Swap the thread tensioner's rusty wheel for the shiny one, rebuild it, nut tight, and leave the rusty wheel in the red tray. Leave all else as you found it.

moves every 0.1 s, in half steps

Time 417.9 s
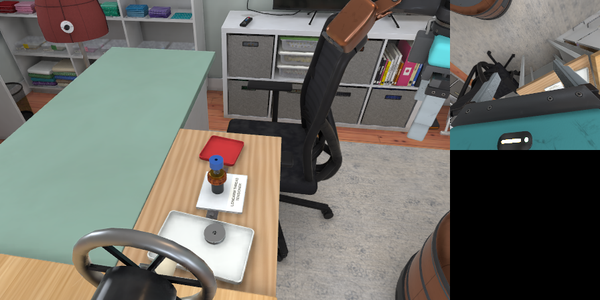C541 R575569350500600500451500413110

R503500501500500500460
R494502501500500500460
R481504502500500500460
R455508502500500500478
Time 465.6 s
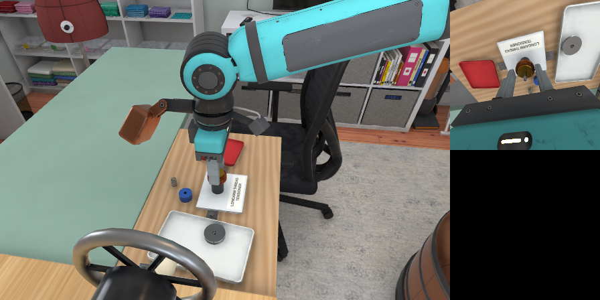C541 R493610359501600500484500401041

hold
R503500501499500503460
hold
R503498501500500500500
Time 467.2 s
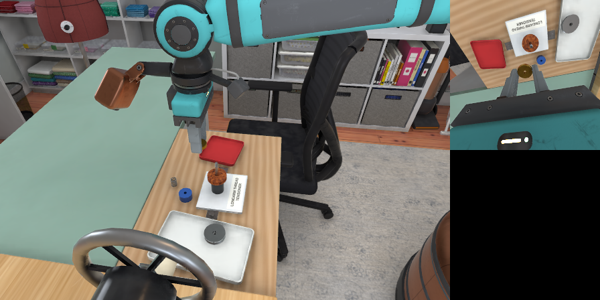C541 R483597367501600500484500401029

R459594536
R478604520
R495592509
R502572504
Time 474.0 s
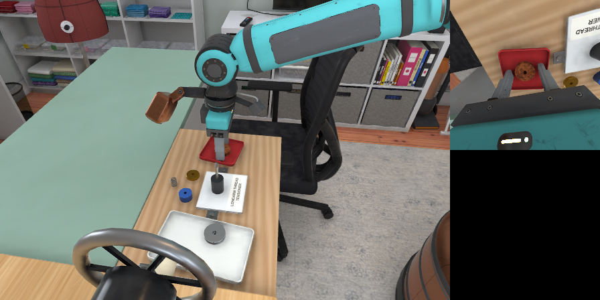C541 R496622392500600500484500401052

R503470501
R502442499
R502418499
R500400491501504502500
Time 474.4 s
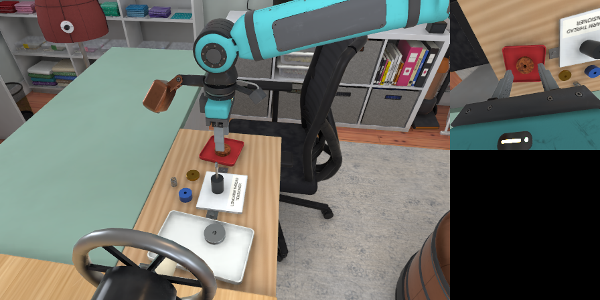C541 R496615392500600500484500401052

R500398476500508500500
R501412447500524500500
R500434419500542500500
R498464400500562500500
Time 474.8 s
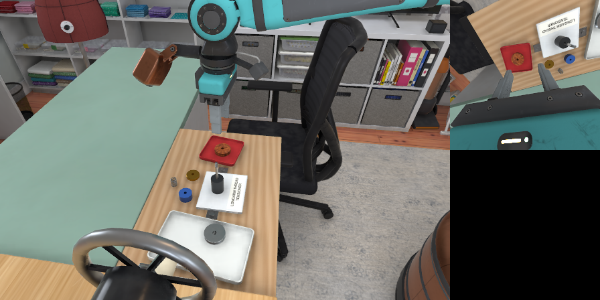C541 R495596383500600500470500404052

R497486390500574500500
R497498388498586501500
R498500387498592501500
R498498387500596500500
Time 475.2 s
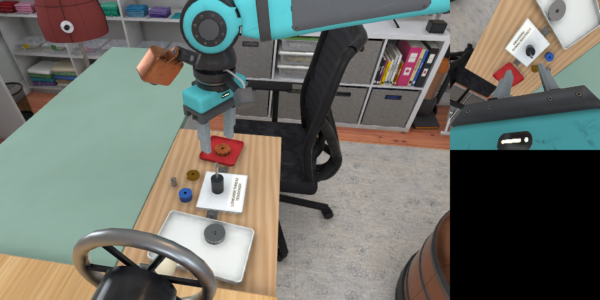C541 R494594362500600500426500433052

R498500385500596500500
R498506385500592500500
R498518392500586500500
R497546409500576500500
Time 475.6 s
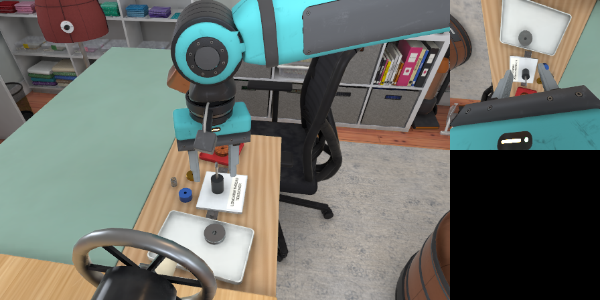C541 R494595340500600500401500487052

R498572431500562500500
R500584461497542499500
R502574484498524501500
R504552498
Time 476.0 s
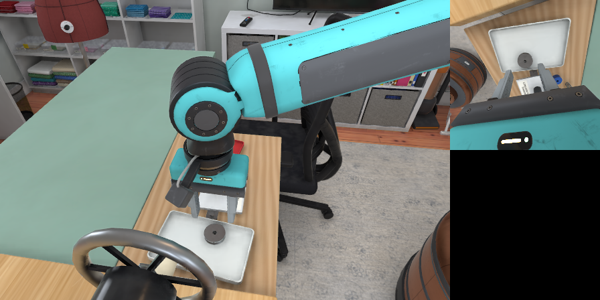C541 R493609331500600500402500519052

R504532500500502500500
R503516501
hold
hold
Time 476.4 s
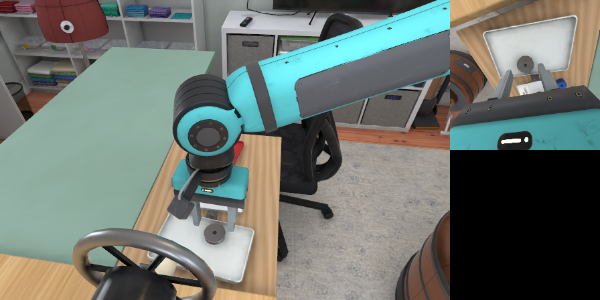C541 R493613331500600500402500520052

hold
R502508499
R500520500
R501532502
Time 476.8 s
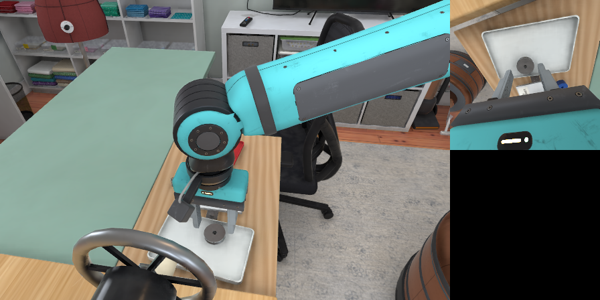C541 R493615331500600500402500520052

R501538502
R503532501
R503524501
hold
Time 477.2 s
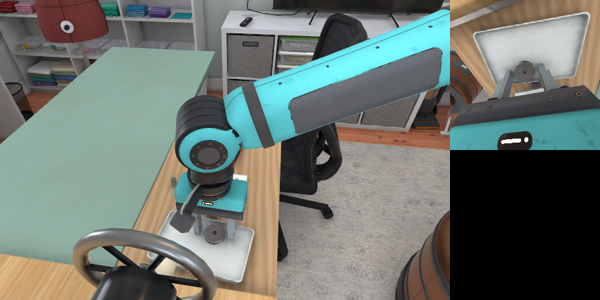C541 R493621331500600500402500520052

hold
R502500499
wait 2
R503500501500500500460
R503500501500500500460
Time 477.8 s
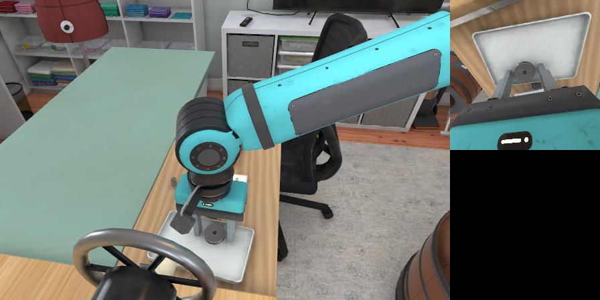C541 R493621331500600500402500520052

R503500501500500500460
R503500501500500500490
R503498501500500500490
R503490501500500500490
R503480501
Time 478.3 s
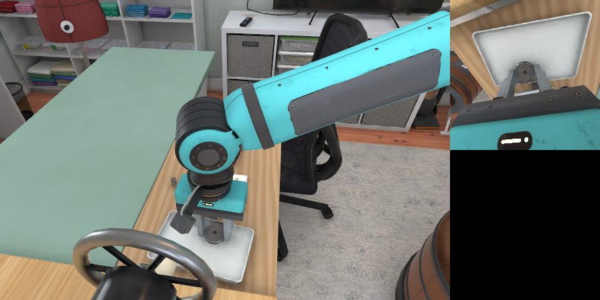C541 R493621331500600500402500520038

R502462499501498502500
R500444500501492502500
R502426499500470500500
R502416504500446500500
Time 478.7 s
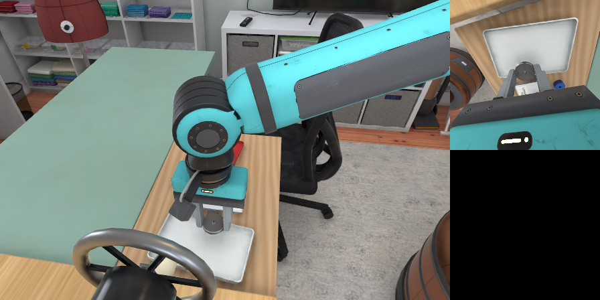C541 R493614331500600501401500516038

R503412512498420501500
R504414524498404501500
R504430544500392500500
R503448562500388500500
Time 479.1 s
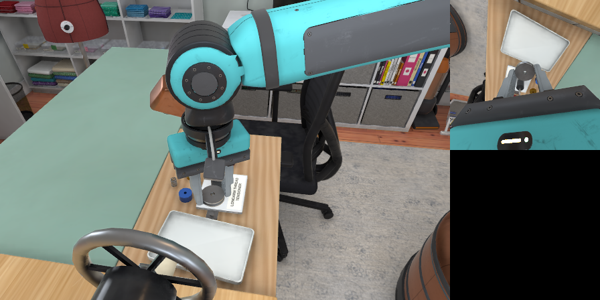C541 R493596335500600500411500455038

R504470579500390500500
R505484585498394501500
R506498587498404501500
R504508583501420502500
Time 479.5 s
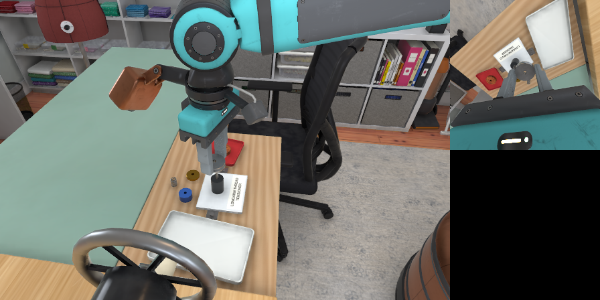C541 R493592350500600500460500408038

R503520562501448502500
R503530536500474500500
R504532514500490500500
R502526505
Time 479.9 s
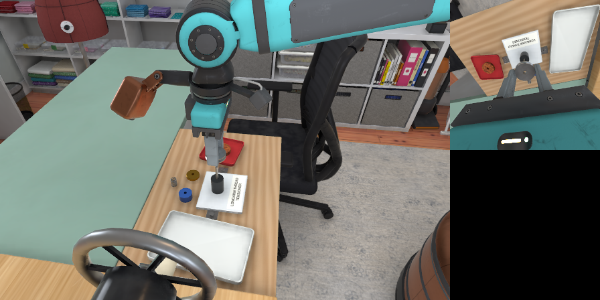C541 R493596358500600500483500401038

R503512501
hold
hold
hold
R503504501
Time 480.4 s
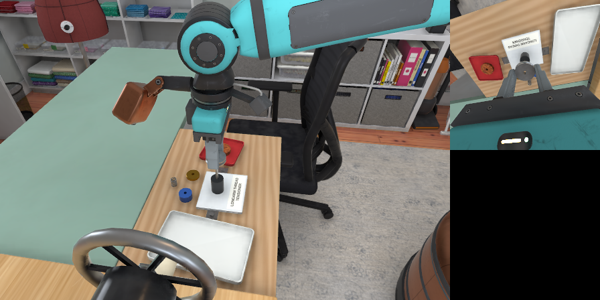C541 R493599359500600500484500401038

R503510501
R503516501
R503520501
R504520500
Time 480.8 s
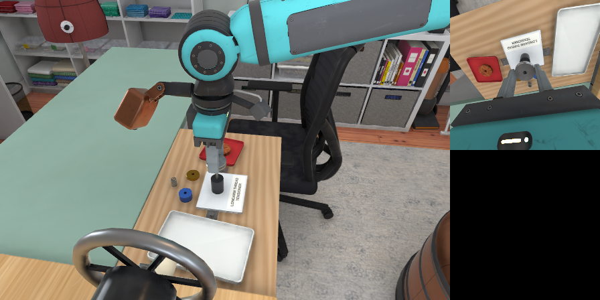C541 R493602359500600500484500401038

R504518500
R503510501
hold
hold
R500502500
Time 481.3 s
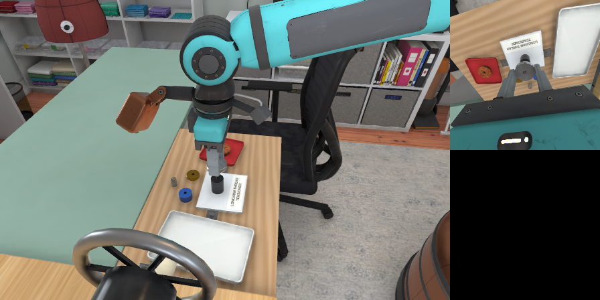C541 R494604359500600500484500401038

hold
hold
R503498501
R503500501
hold
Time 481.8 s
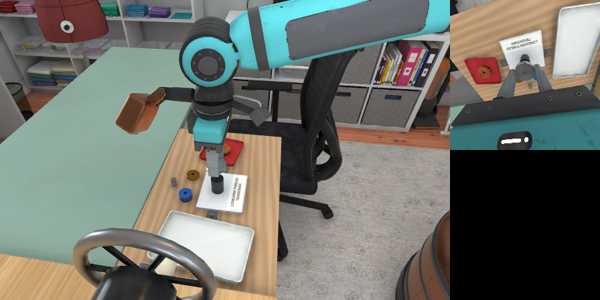C541 R493604359500600500484500401038

hold
hold
R502510499
R502524499
R503534501
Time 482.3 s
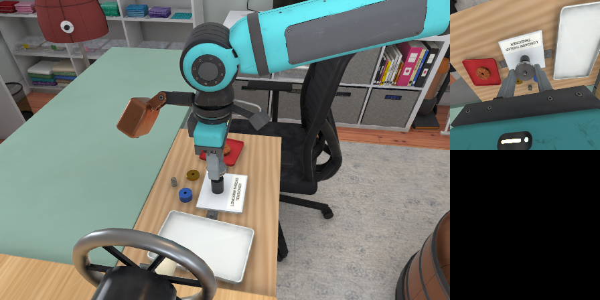C541 R493607359500600500484500401038

R503534501
R503524501
R503516501
R504508500
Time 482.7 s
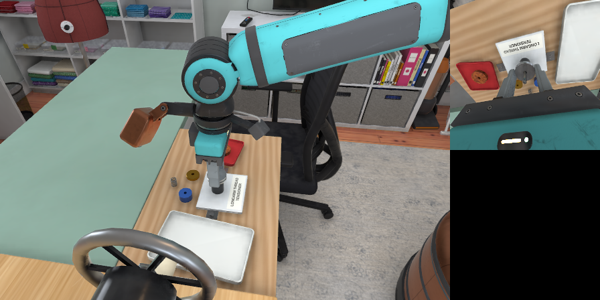C541 R493612359500600500484500401038

hold
hold
hold
R503502501500500500514
hold
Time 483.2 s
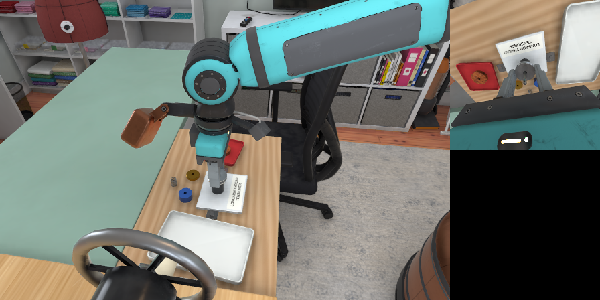C541 R494612359500600500484500401042

hold
hold
R502496499
R502482499
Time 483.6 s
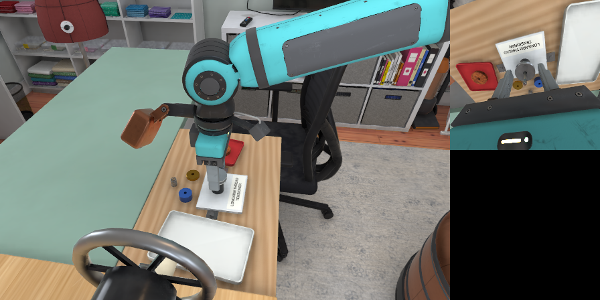C541 R494612359500600500484500401052

R503464501
R501434502
R496414506
R470426526
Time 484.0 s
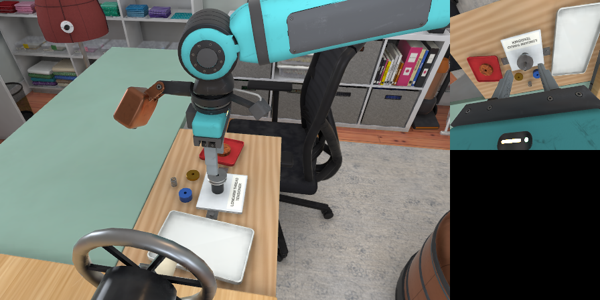C541 R493599359500600500484500401052

R445462548
R430520559
R435560555
R457582536
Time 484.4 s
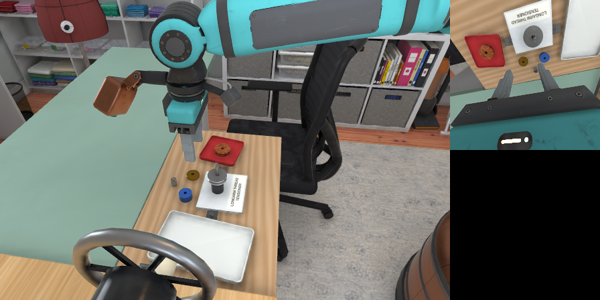C541 R480603369500600500484500401052

R480582520
R496562506
R501540502
hold
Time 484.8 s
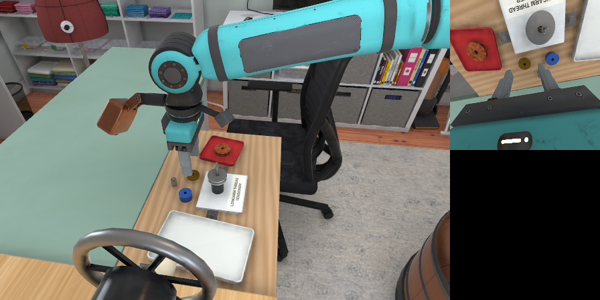C541 R479613370500600500484500401052

R503508501
hold
hold
R503510501500500500490
R503520501
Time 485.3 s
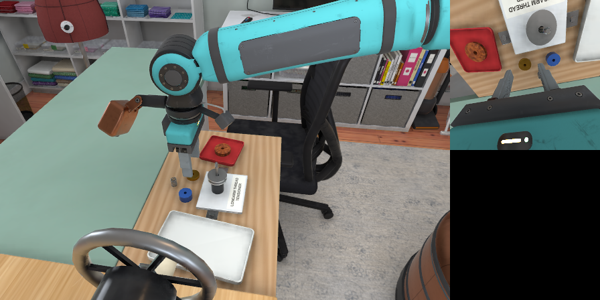C541 R479615371500600500484500401046

R503532501
R503536501
R503534501
R502524499
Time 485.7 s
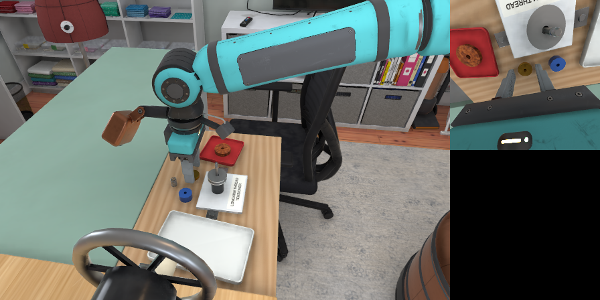C541 R479620371500600500484500401042

hold
hold
R503500501
hold
hold
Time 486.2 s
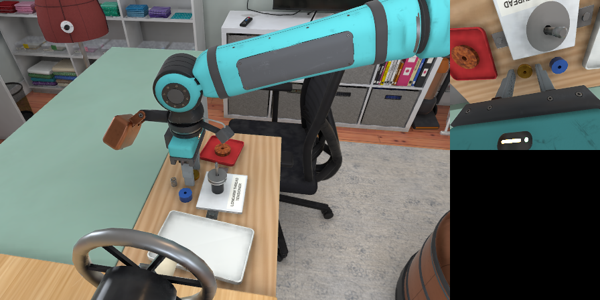C541 R479623371500600500484500401042

R503498501500500500460
R503498501500500500460
R503500501500500500460
hold
R502492499
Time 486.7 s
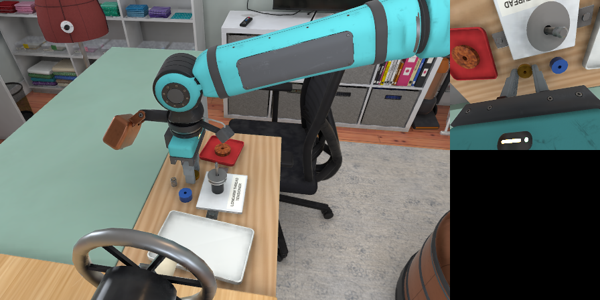C541 R479623371500600500484500401029

R502478499
R503450501
R503420501
R505396498
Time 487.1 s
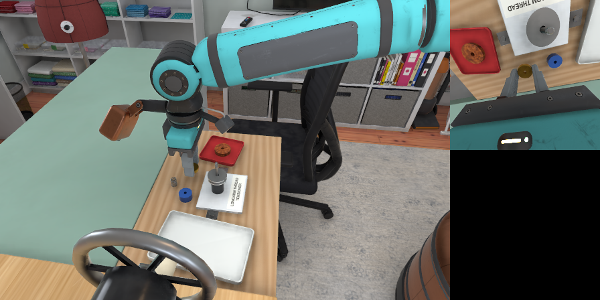C541 R479615371500600500484500401029

R512386493
R530396478
R556416458
R570454445
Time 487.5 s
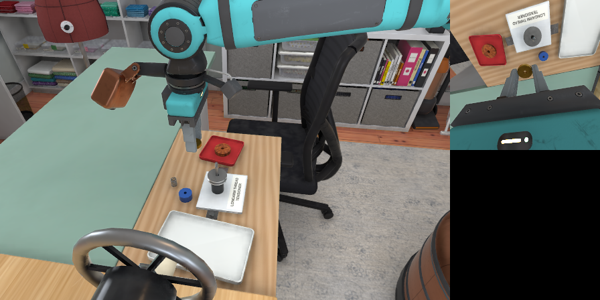C541 R484595367500600500484500401029

R569496448
R549528463
R527536482
R510526493
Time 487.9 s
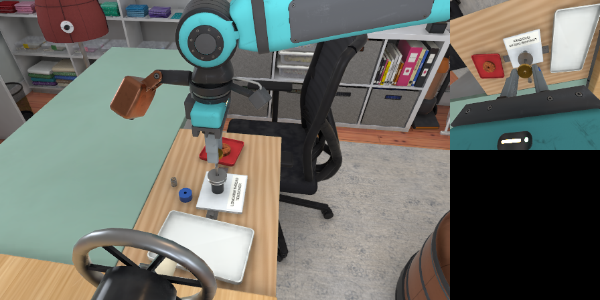C541 R493597359500600500484500401029

hold
hold
R503500501
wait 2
R503504501
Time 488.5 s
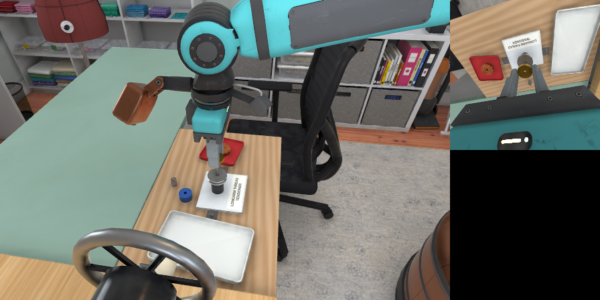C541 R494599359500600500484500401029

R503510501
R503516501
R502520499
R502520499
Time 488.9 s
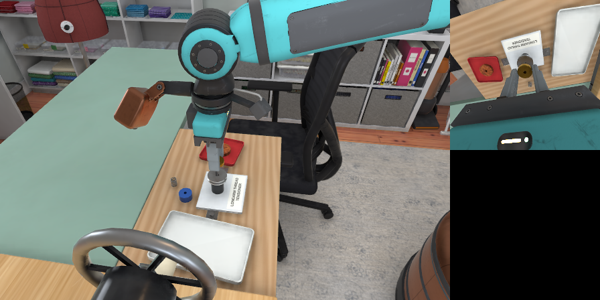C541 R494602359500600500484500401029

R503518501
R503512501
hold
hold
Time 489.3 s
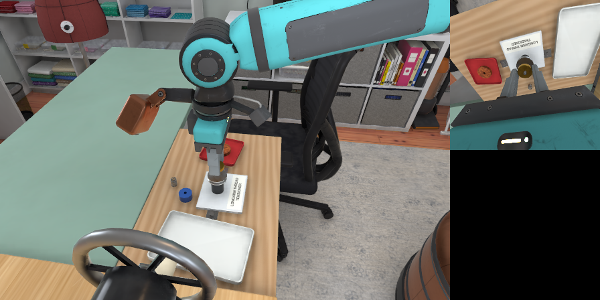C541 R494604359500600500484500401029

hold
R503508501
R503516501
R501522502
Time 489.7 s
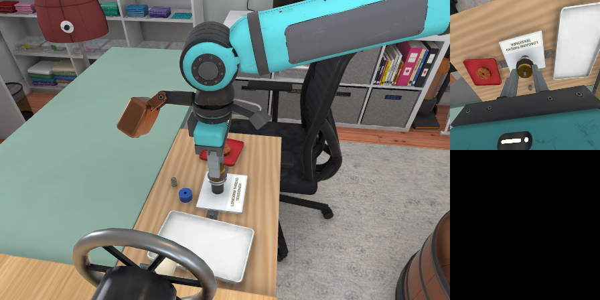C541 R494606359500600500484500401029

R503520501
R503516501
R503512501
hold
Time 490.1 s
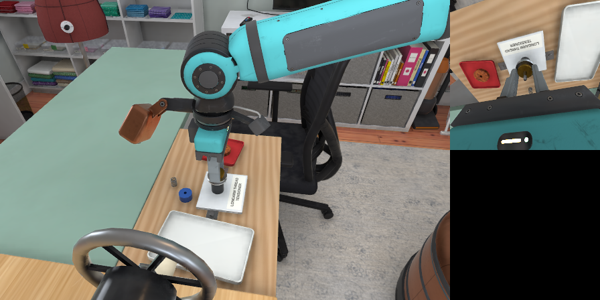C541 R493609359500600500484500401029

hold
hold
R502500499498500501513
hold
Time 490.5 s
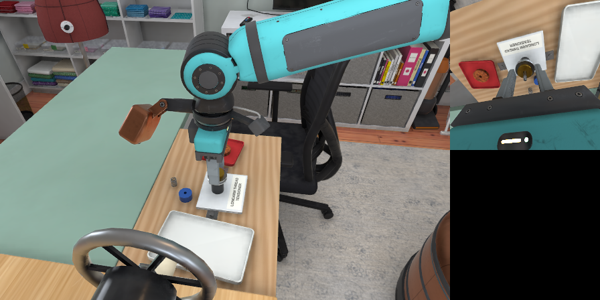C541 R493609359500600500484500401042

hold
R503500501
R503492501
R503476501
R498448501
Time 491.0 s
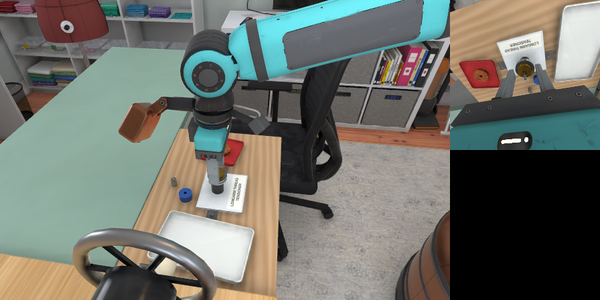C541 R493609359500600499484500401042

R489418505
R463422510
R423454519
R397506524
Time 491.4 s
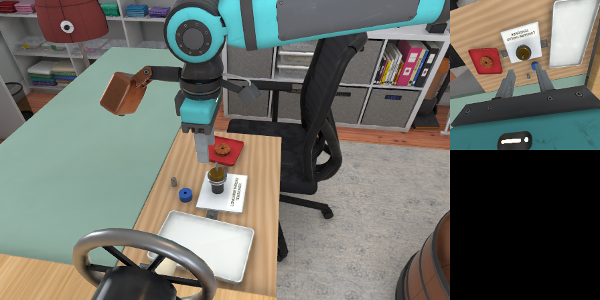C541 R487595360500600500484499401042

R393550525
R417574521
R451586513
R480578504
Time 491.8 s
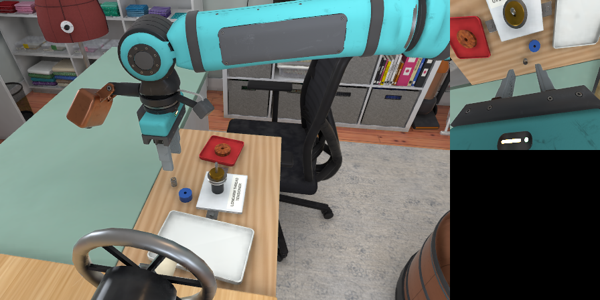C541 R471604364501600499484500401042

R496558502
R500532500
R503514501
hold
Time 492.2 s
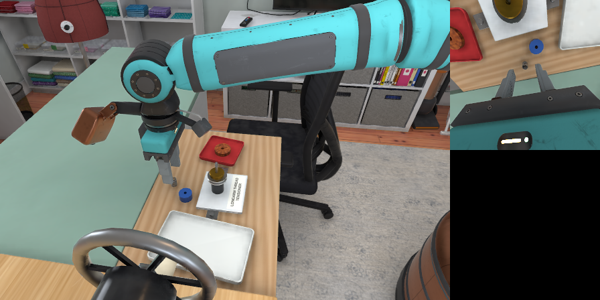C541 R469614364500600499484500401042

hold
hold
R502508499500500500486
R502516499
R503528501
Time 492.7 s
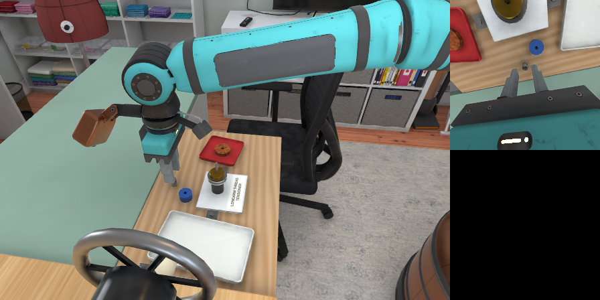C541 R469616364500600500484500401028

R503532501
R503528501
R502520499
R503510501
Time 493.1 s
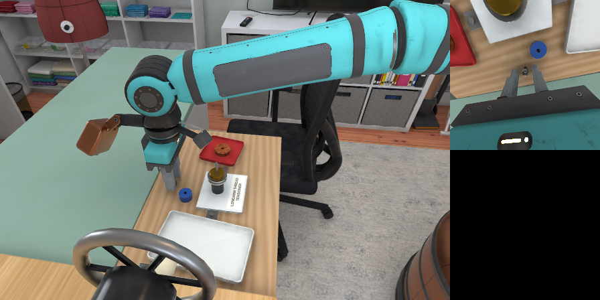C541 R469621364500600500484500401028

R503504501
hold
hold
R502500499501500502482
hold
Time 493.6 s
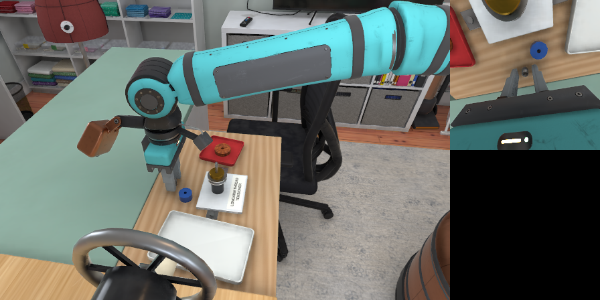C541 R469622364500600500484500401026

hold
hold
R503496501
R503486501500500500497
R503470501500500500497
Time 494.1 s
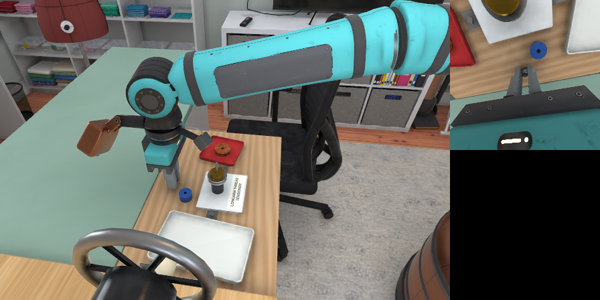C541 R469621364500600500484500401013

R503442501500500500497
R503418501
R506398499
R514394498
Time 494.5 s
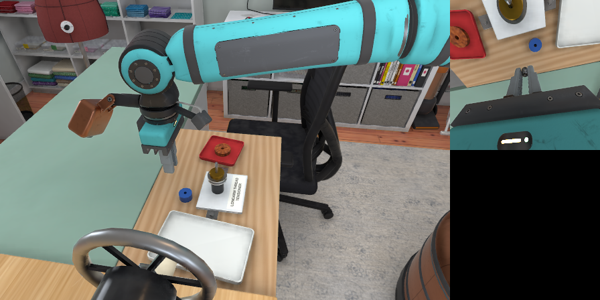C541 R469610364500600500484500401013

R540404491
R568424485
R594450480
R602476479
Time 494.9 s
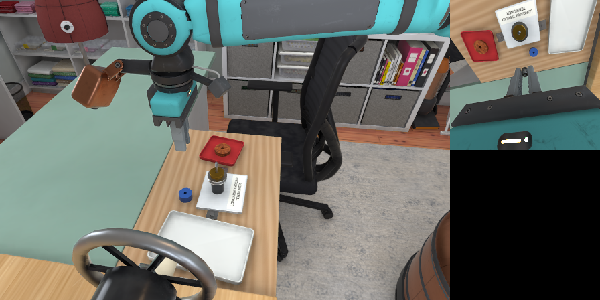C541 R480592362500600500484500401013

R590508482
R566532486
R539540494
R516532497
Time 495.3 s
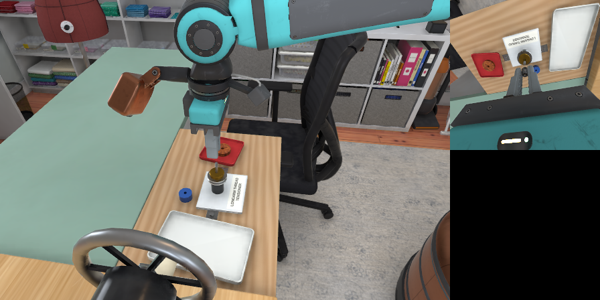C541 R493595359500600500484500401013

R506516499
hold
R503500501
hold
hold
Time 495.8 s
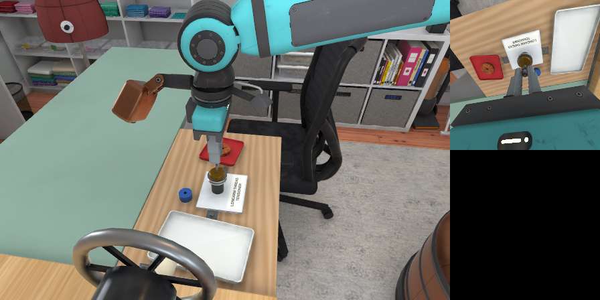C541 R493598359500600500484500401013

hold
R503506501
R504514500
R504524500
R503528501
